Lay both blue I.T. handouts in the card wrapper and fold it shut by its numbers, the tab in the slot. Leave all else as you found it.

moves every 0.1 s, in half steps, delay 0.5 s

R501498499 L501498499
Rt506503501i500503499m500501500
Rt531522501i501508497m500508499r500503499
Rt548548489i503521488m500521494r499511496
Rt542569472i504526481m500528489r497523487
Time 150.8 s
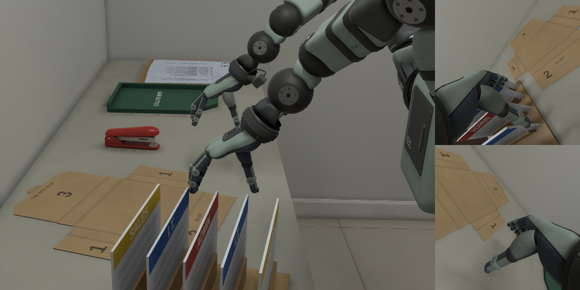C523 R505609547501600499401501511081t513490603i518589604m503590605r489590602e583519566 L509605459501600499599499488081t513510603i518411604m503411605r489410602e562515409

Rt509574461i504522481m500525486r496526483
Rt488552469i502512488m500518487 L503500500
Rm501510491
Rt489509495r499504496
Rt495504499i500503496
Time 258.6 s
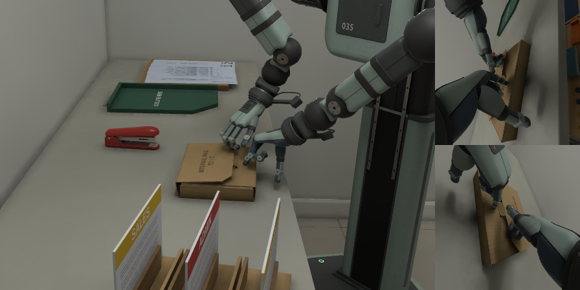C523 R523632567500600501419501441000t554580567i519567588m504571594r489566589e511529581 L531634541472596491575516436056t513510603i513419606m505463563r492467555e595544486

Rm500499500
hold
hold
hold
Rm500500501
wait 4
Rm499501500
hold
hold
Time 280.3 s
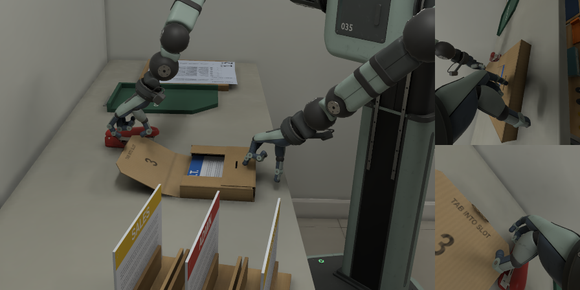C523 R452629570509600500401509507030t513510591i513569591m505537562r492534555e496528608 L531634541472596491575516436056t513510603i513419606m505463563r492467555e595544486

hold
Li502507501
hold
hold
R496478510
R490462516
R493470513
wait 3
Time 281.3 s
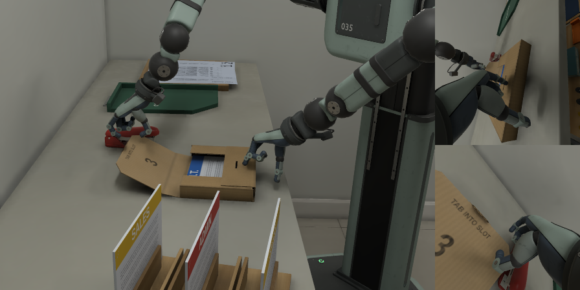C523 R452629570509600501401509507030t513510591i513569591m505537562r492534555e496528608 L531634541472596491575516436056t513510603i513419605m505463563r492467555e595544486

hold
Li501506501
R501498499
hold
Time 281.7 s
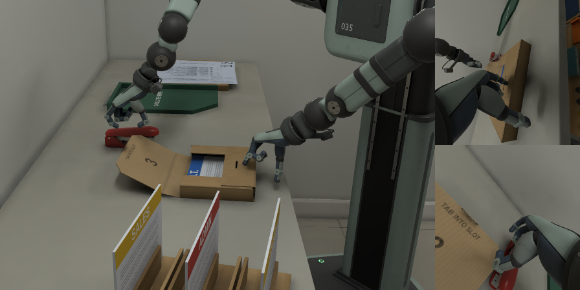C523 R451623572509600500401509507030t513510591i513569591m505537562r492534555e496524611 L531634541472596491575516436056t513510603i513419605m505463563r492467555e595544486

Li501506502
R501498501
hold
hold
Rt507503502i500504502m500500502 Li502506501
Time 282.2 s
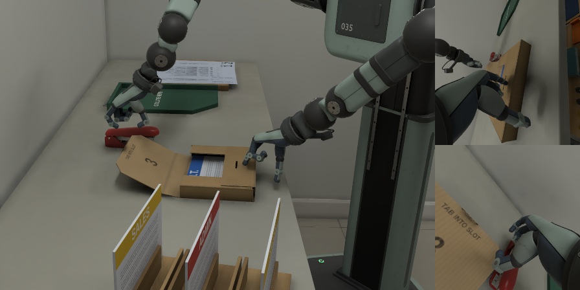C523 R451623572509600501401509507030t513510591i513569591m505537562r492534555e496524611 L531634541472596491575516436056t513510603i513419605m505463563r492467555e595544486

Rt528517503i501519505m500502518r500499509 Li502505501
Rt542535495i504536501m498532541r498512534
Rt539550482i508541491m498577531r495551544 Li502504500
Rt516556471m499584505r494580521
Rt492547473i506512491r496574491 Li502503501
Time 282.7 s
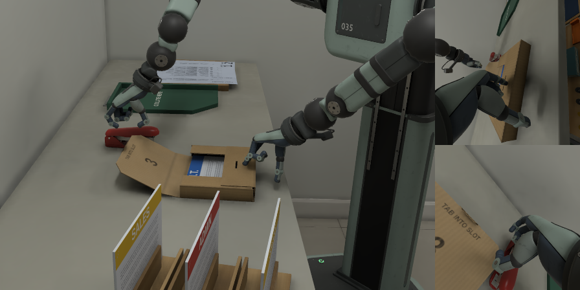C523 R451623572509600501401509507030t513510591i513569591m505537562r492534555e496524611 L531634541472596491575516436056t513510603i513419606m505463563r492467555e595544486

Rt488526483i503506494m501519488r498541480 Li502504501
Rt492509494i501500500 Li502505501
Rt496501501i499484509m501490506r500498501 Li502505501
Rt500498503i498463510m501469510r502479512
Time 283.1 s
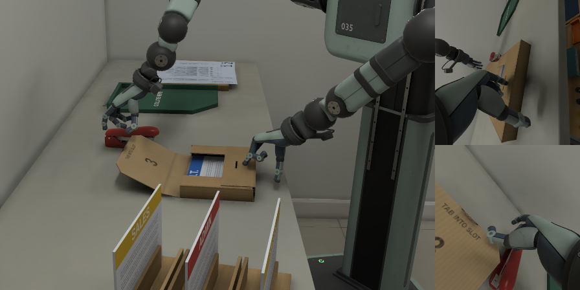C523 R451623572509600501401509507033t556541589i516605593m502568605r490547591e496524611 L531634541472596491575516436057t513510603i513419606m505463563r492467555e595544486

Rt502496505i498460503m500458506r503460510 Li502506501
Rt503496503i499470496m500462496r503459502
Rm500479494r502469494
Rt501499501i500493497 Li502507502
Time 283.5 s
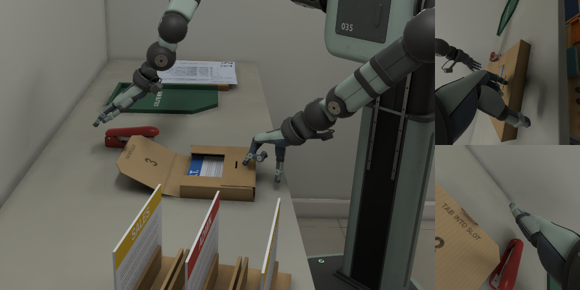C523 R451623572509600501401509507023t552585561i522618584m503623591r485620583e496524611 L531634541472596491575515436057t513510603i513418605m505463563r492467555e595544486

Rt501499501i500497498m500497497r500493497
Rm500498498
R506512500
R513540499
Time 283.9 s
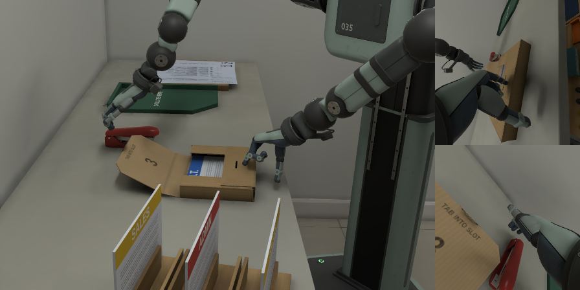C523 R451623572509600501401509507000t553582566i520574592m504580599r488582595e496524611 L531634541472596491575515436057t513510603i513418605m505463563r492467555e595544486

R521558499
R531556497 Li502506501
R541538499
R551512497 Li502505501
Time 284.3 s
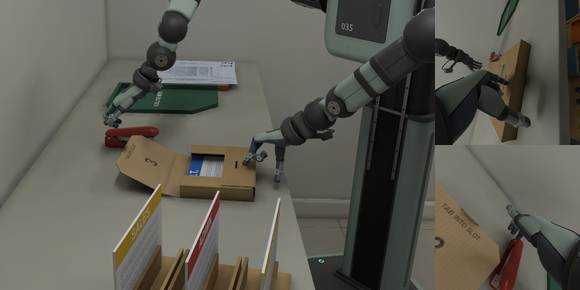C523 R451623572509600501401509507000t554581567i520568588m504571594r489566589e496524611 L531634541472596491575516436057t513510603i513419606m505463563r492467555e595544486

R552480496
R544448496
R544432499500494500500
R554428497501482501500t500499501
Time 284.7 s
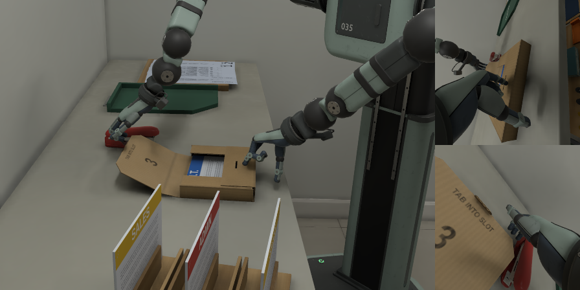C523 R455633572509600501401509507000t554580567i520567588m504571593r489566589e496530608 L531634541472596491575516436056t513510603i513419606m505463563r492467555e595544486

R565434497503472503500e510448524
R574444497500470503500
R581456496500470503500
R588466494500470503500 Li502505501
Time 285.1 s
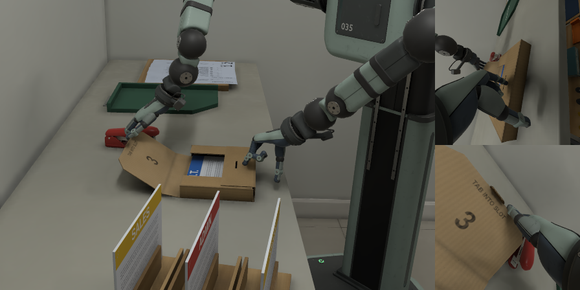C523 R465630571509600500401509507000t554581566i520568588m504571593r489566589e496526608 L531634541472596491575516436057t513510603i513419606m505463563r492467555e595544486

R593480494500468503500
R595496493500468503500
R595510493500470503500
R592526496499470501500
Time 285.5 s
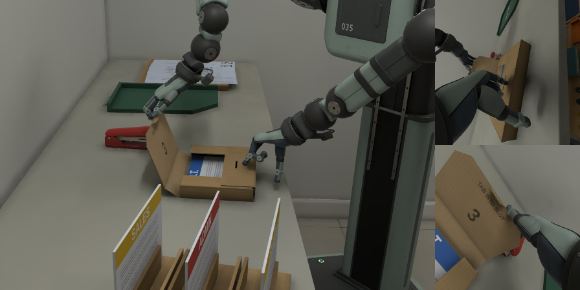C523 R478616570506600502401507490000t554580567i520568588m504571593r489566589e499514613 L531634541472596491575516436057t513510603i513418606m505463563r492467555e595544486

R583538496497470503500
R564546499497470503500e506550443
R548550500499474501500e500558458 Li502506501
R535552499e506560455
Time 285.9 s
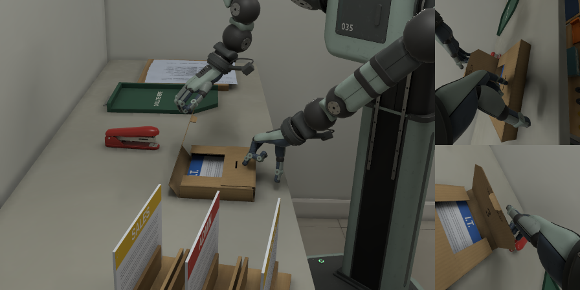C523 R498611569503600502406504467000t554580567i520568588m504571593r489566589e503508609 L531634541472596491575515436057t513510603i513418606m505463563r492467555e595544486

R527550499
R520538500500500500500
R513524501 Li502506501
R507510501
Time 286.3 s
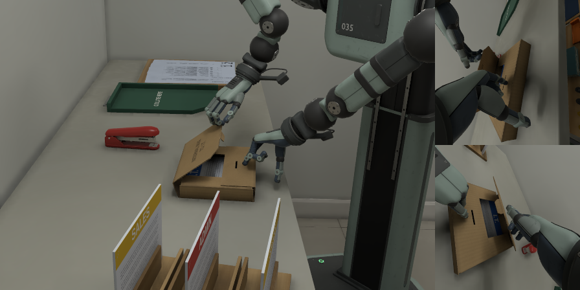C523 R515619568500600502416501446000t554580567i520568588m504571593r489566589e506515594 L531634540472596491575516436057t513510603i513418605m505463563r492467555e595544486

Li502508502
hold
hold
hold
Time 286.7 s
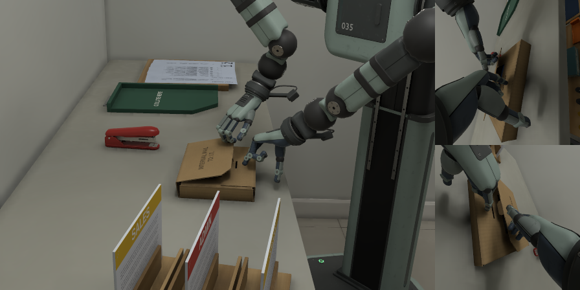C523 R521629568500600501419501442000t554580567i520567588m504571593r489566589e509526585 L531634541472596491575516436057t513510603i513418605m505463563r492467555e595544486

Rm501499501
Li502507501
Li502506501
hold
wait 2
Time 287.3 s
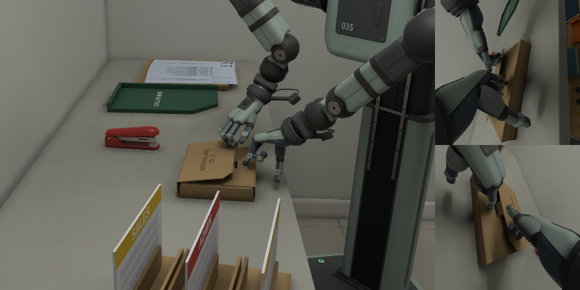C523 R522630568500600501419501442000t554580567i520567588m504571593r489566589e510528583 L531634541472596491575516436057t513510603i513418606m505463563r492467555e595544486

Rm500500499 L501510499
R501502501m499500499 L499510499
R501504501 L499510499
Rm499501500 L499510499i501506501
L499510499
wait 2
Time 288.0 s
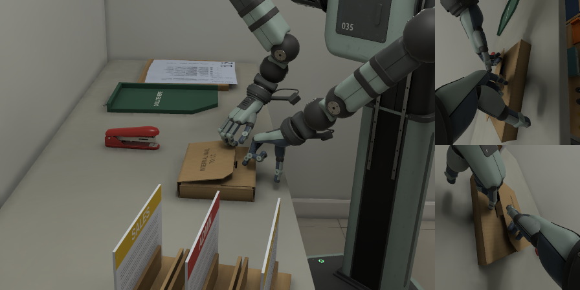C523 R522630568500600501419501442000t554580567i520567588m505570593r489566589e510527583 L531634541472596491575516436057t513510603i513419606m505463563r492467555e595544486

hold
Rm501500501
hold
R500502503
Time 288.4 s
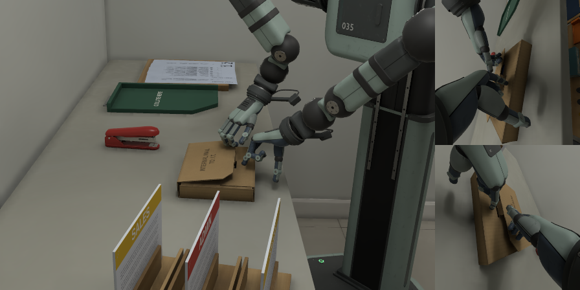C523 R522630568500600501419501442000t554580567i520567588m504571593r489566589e510528583 L530634541472596491575516436056t513510603i513420606m505463563r492467555e595544487

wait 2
Li500506501
hold
Rm499501500
hold
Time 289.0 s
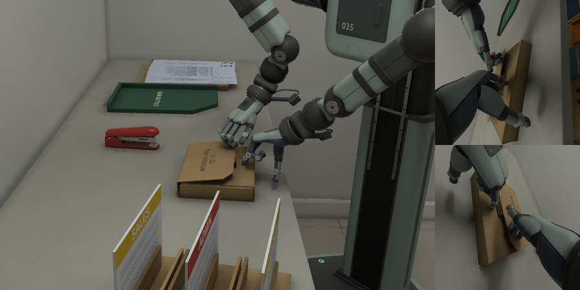C523 R522630568500600501419501442000t554580567i520567588m504571593r489566589e510528583 L530634541472596491575516436056t513510603i513420606m505463563r492467555e595544487

hold
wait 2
Rm500500501
hold
Li501506501
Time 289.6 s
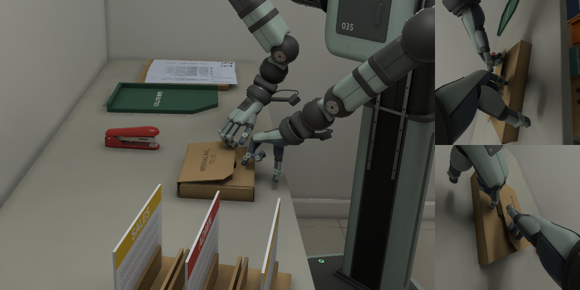C523 R522631568500600501419501442000t554580567i520567588m504571593r489566589e510528583 L530634541472596491575516435056t513510603i513419606m505463563r492467555e594544487

R500502500
R501506501 L503510497
R501506501
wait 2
R500506503m501500499
R500510503
hold
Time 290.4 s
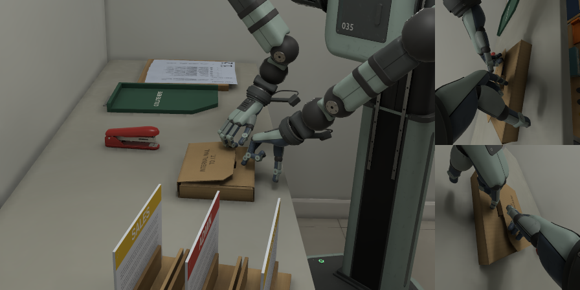C523 R522631568500600501419501442000t554580567i520567588m504571594r489566589e509529583 L530634541472596491575516436056t513510603i513419606m505463563r492467555e594544487

hold
hold
Rm499500501
Li502506501
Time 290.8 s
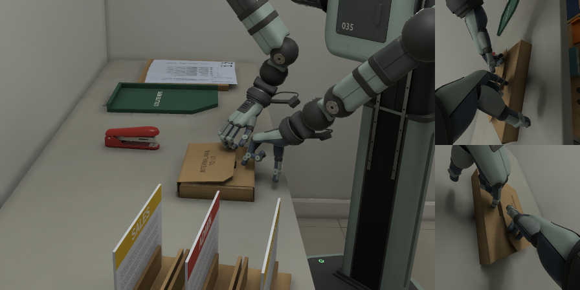C523 R522632568500600501419501442000t554580567i520567588m504571593r489566589e509529583 L530634541472596491575516436056t513510603i513419606m505463563r492467555e594544487

R500502500 L503508497
R500506500 L503502497
R501510501 L504492499e501492499
R503510503 L507476499e507480493
R503510503 L514456500i500504501e514466492
R504508501 L527436501i499491499
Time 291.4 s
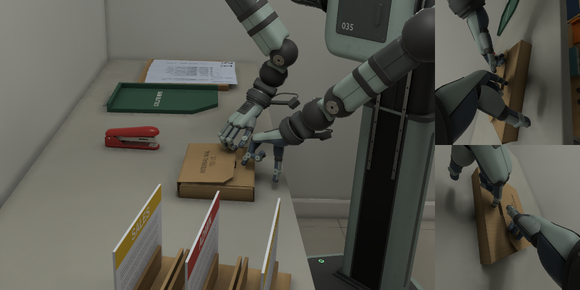C523 R522633568500600501419501442000t554580567i520567588m504570593r489566589e509530583 L530634541472596491575516436056t513510603i513419606m505463563r492467555e594544487

R506508503m500502502 L542428500i498487497
R504508504m500503503 L559432497i499489497
L562446497
L538470499
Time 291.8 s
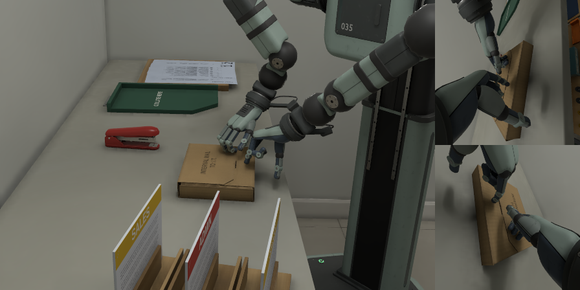C523 R521635568500600501419501442000t554580567i520567588m504569592r489566589e509532583 L531630540474596490575514436054t513510603i515425607m505463563r492467555e595542486

Rm500503504
R503508503
Rm500504505
hold
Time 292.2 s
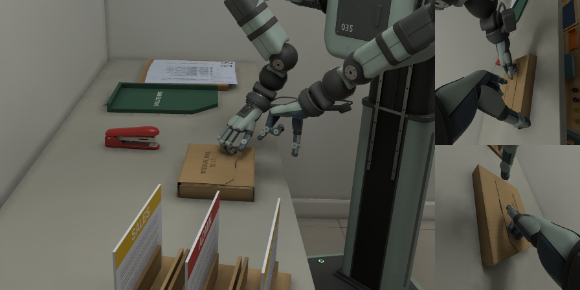C523 R521635568499600501419500442000t554580567i520567588m504569591r489566589e510533582 L539618540474596490575514435058t513510603i513415605m505463563r492467555e603530483

Rm500505505
Rm500506505
hold
hold
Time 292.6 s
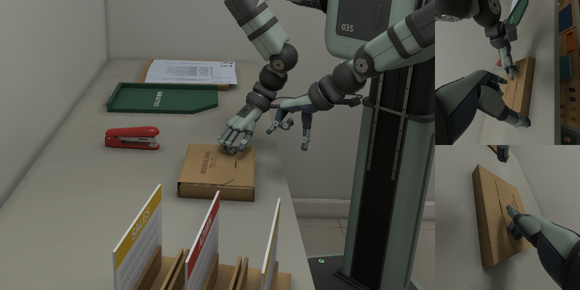C523 R521635568499600501419500442000t554580567i520567588m504569591r489566589e509533583 L544614539474596490575514435059t513510603i513414605m505463563r492467555e608527482

Rm500507505
hold
Rm501507506
Rm501508506
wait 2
Rm500509505
hold
Rm500510505
hold
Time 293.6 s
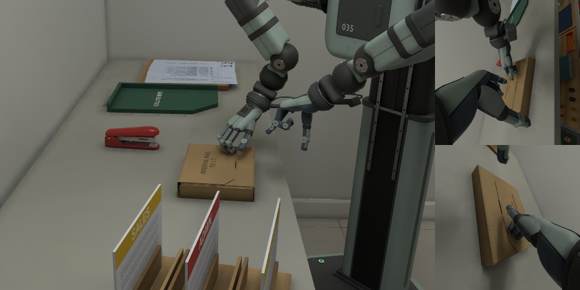C523 R521635568499600501419499442000t554580567i520567588m504569593r489566589e510533582 L544614539474596490575514435059t513510603i513413605m505463563r492467555e608527482

hold
Rm500511506
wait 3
Rm500512505
hold
hold
Rm499512505
hold
R503506503m499513505
R503494503m500513505
R501474501
R501446501
R503428503m500496499 L503498503
R506434503m500491497 L504498504500500500500
R504454501m500491497
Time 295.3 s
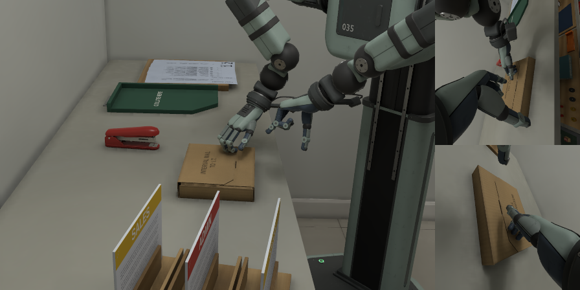C523 R521634568499600501419499442000t554580567i520567588m504570594r489566589e510532582 L544614539474596490575514435059t513510603i513413604m505463563r492467555e608527482

R501478501m500494497
hold
Rm500498499 L500500500
hold
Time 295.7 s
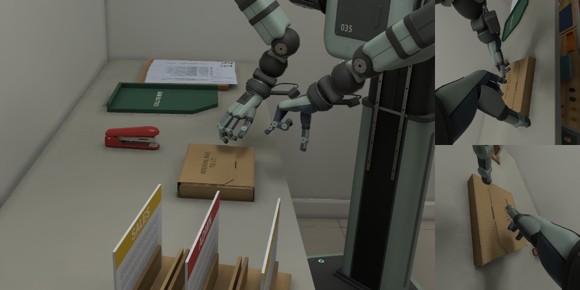C523 R521624568500600501419501442000t554580567i520567588m504581598r489566589e511522585 L544614539474596490575514435059t513510603i513413604m505463563r492467555e608527482

hold
hold
hold
R504500501
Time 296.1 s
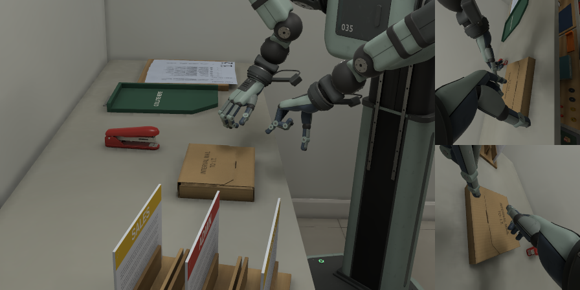C523 R521618568500600501419501442000t554580567i520567588m504572594r489566589e511515587 L544614539474596490575513436059t513510603i513413604m505463563r492467555e608527482

hold
hold
hold
hold
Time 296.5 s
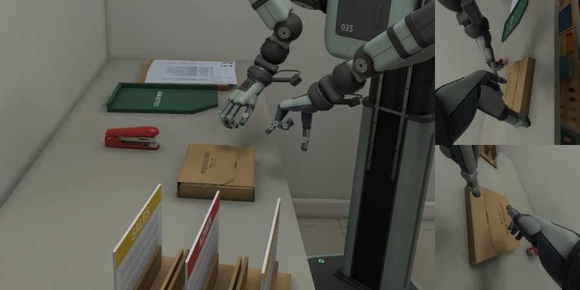C523 R521618568500600501419501442000t554580567i520567588m504571594r489566589e511515587 L544614539474596490575513435059t513510603i513413604m505463563r492467555e608527482

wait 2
R501498501 L501498501
R501488501e492494506 L501490501e501496499
R501474501e492480506 L501474501e500480497
R503462503e494464503 L500460503e500464500
R503450503e499452507 L503450503e501454501
R503450503e497450508 L503450503e501452501
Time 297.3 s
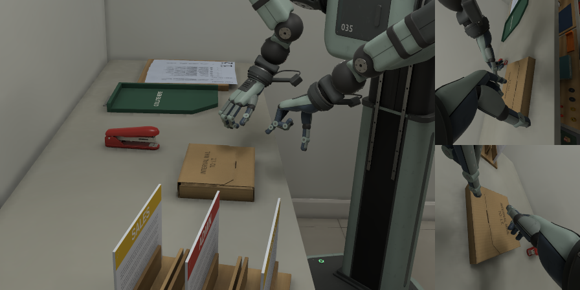C523 R522619568500600501419501442000t554580567i520567588m504571594r489566589e512515586 L544614539474596490575513435059t513510603i513413604m505463563r492467555e608527482

R501456501e497458506 L501458501e500458500
R501460501e496460504 L501460501e499460501
R501462501e497464503 L501462501e500462500
R503462503e497464503 L500462503e500464500
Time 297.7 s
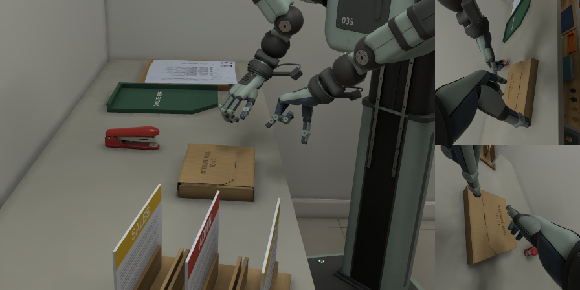C523 R522613568500600501419501442000t554580567i520567588m504571594r489566589e511511587 L544609539474596490575514436059t513510603i513413604m505463563r492467555e608522481

R503464503e497466503 L500464503e499466499
R501464501e496466501 L501464501e499466499
R501472501e494474497 L501470501e496470499
R503484503e494488497 L501484501
